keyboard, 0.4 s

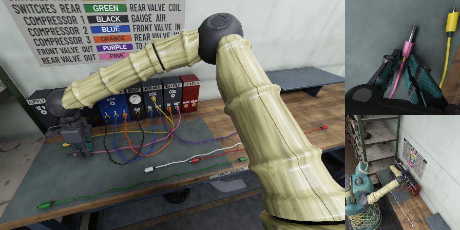R -354 479 369, -8 100 -1, -14 0 99, 22. Head -4 39. Camera 499, 0 62 78, 100 0 0

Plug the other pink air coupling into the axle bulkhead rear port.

> x10
